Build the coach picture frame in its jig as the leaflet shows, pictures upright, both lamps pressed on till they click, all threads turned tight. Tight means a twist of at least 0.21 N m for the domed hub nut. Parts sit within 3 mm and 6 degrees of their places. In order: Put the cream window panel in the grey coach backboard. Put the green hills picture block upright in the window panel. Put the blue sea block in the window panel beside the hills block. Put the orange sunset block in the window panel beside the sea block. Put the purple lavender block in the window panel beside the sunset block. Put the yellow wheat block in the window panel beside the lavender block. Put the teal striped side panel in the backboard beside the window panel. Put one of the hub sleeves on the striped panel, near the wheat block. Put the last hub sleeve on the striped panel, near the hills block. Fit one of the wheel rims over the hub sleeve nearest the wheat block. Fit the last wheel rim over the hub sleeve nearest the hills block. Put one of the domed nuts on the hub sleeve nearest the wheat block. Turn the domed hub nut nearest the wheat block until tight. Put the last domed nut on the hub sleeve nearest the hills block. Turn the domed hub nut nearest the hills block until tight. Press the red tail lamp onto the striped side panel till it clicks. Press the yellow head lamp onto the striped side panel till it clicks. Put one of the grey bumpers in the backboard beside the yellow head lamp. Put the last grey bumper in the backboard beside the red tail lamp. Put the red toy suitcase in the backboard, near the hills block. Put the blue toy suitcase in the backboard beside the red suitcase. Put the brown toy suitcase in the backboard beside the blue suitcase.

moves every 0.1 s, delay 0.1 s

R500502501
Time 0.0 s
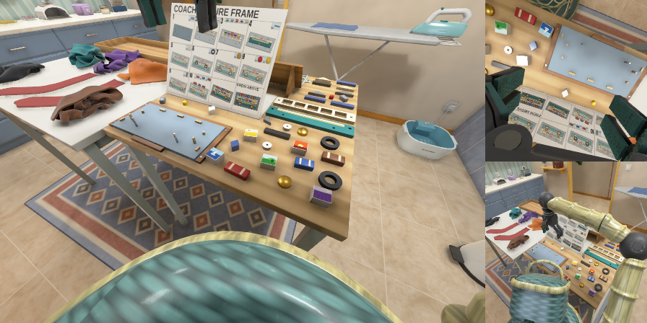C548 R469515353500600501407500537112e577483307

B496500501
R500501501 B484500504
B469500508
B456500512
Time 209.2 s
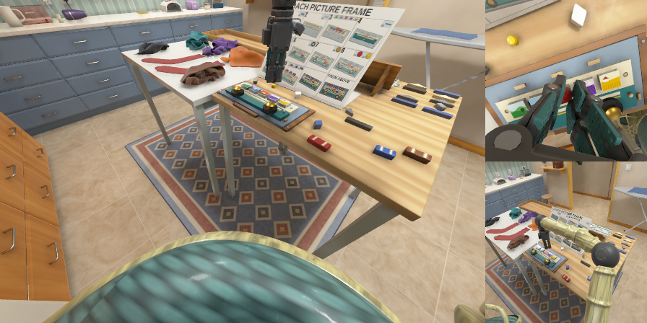C548 R520555405500600500517500402013e595497313

R444505525500490501500e452506522
R446507524501491501500e453507519
R453507521501493500500e458507515
R462509517501495500500
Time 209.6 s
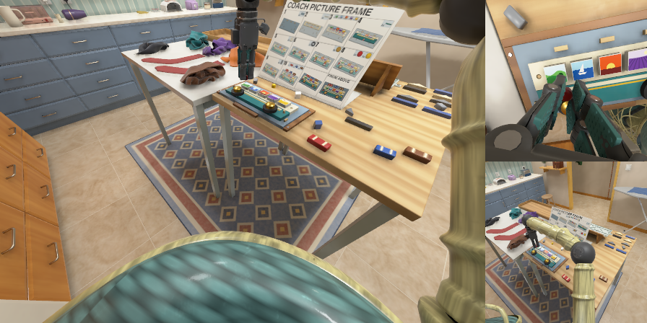C548 R497556414500600499530499405013e574503324

R476514512501497500500
R489517507
R498514503
R500510501
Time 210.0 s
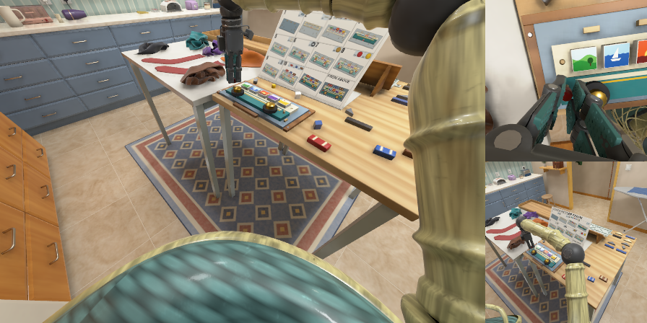C548 R490562417500600500533500406013e568506327

hold
hold
hold
R501503501
R501504501
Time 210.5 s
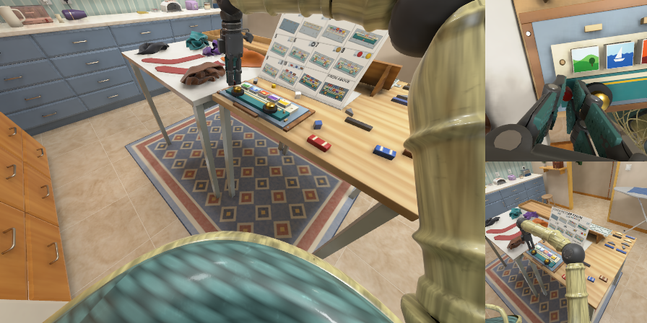C548 R491563417500600500533500406013e568506327

R501505501
R500505501
R501504501
R501503501
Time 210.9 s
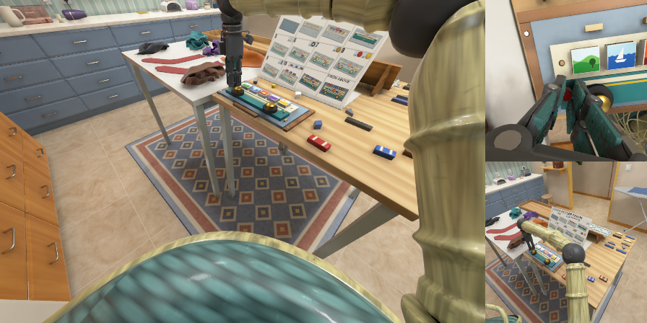C548 R491564417500600500533500406013e569507327

R501503501
R500503500
hold
R499503501
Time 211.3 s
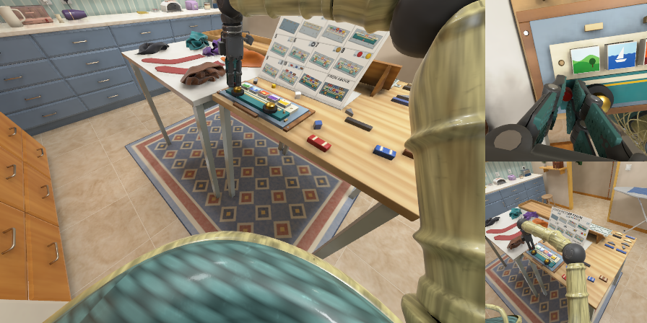C548 R491565417500600501533500406013e569506327

R500503502
R500503503
R501503502
R501504501
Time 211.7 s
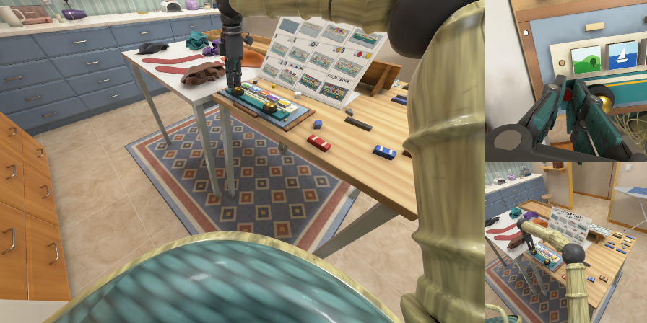C548 R490565417500600500533500406013e568507328

hold
hold
hold
R501505501
R501509501
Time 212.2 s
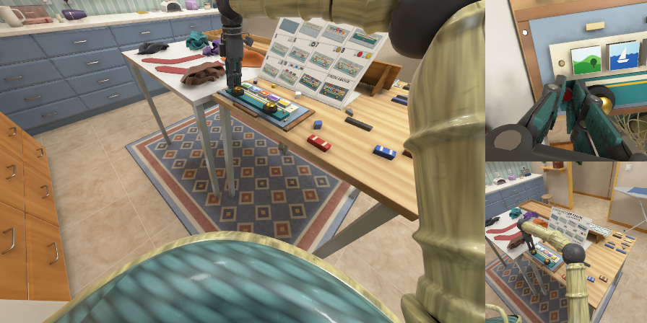C548 R491566417500600500533500406013e569507328

R500511502
R501512502e504499498
hold
R501513502
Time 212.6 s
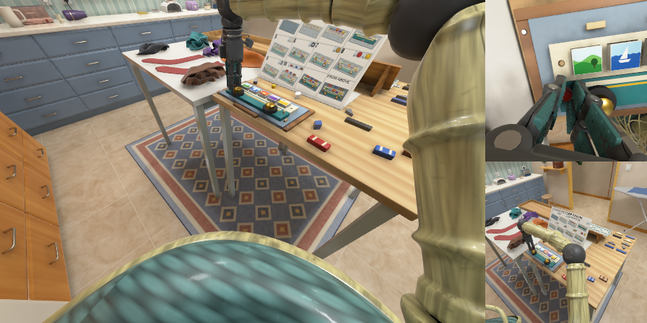C548 R490566417500600501533501406013e569508328

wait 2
R501507502
R501503502
R501501502
R501500502
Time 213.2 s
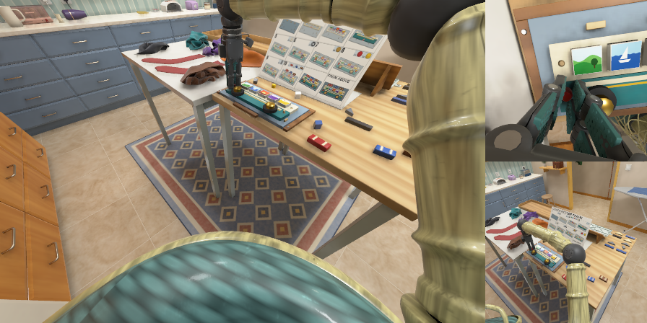C548 R490566417500600500533500406013e569508328

R501499502
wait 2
R501500502
R501501502501500500510
R501501502501500500506
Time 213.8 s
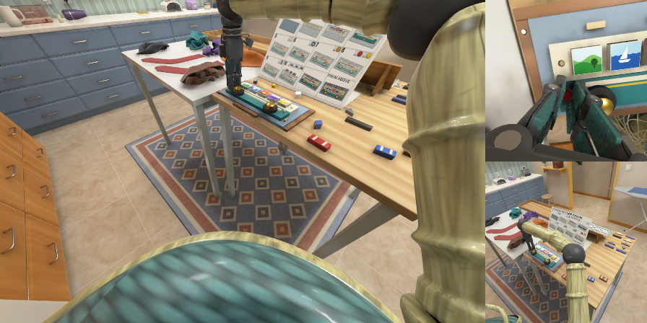C548 R490566417500600500533500406018e569508328

R501502501500500500500
R500502501
R500501501
R500495501
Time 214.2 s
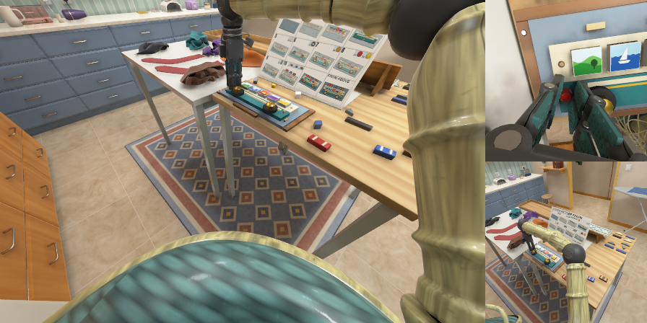C548 R491566417500600500533500406019e569508328

R501488502500501500500
R506484505500506500500
R513484508500513500500
R524490515500523500500e505490493
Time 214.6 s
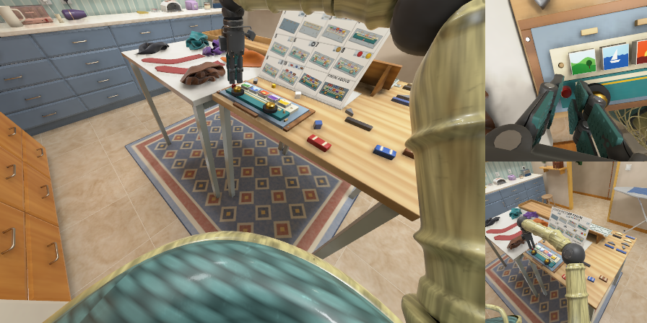C548 R494559419500600500519500402019e568505326

R534497521500531500500
R539502525500535500500
R539502524500536500500
R539501524500536500500e505496497
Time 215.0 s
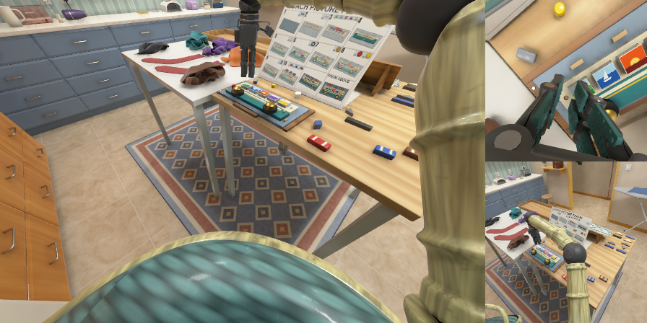C548 R511558429500600500468500405019e570506327

R539502524500536500500e505498498
R536503522500533500500e504498499
R530502519500528499500e502497498
R524501516500522499500
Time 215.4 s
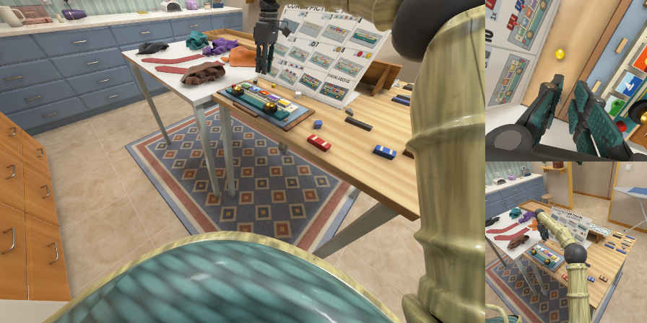C548 R524558437499600500432499427019e571509329

R518502512500516499500
R510504507500509499500
R503506503
hold
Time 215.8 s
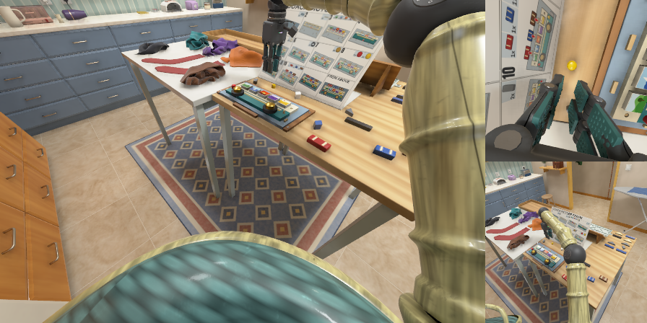C548 R528560439500600500421500439019e570511330

hold
hold
R502498500500514500505
R505495498500528500500
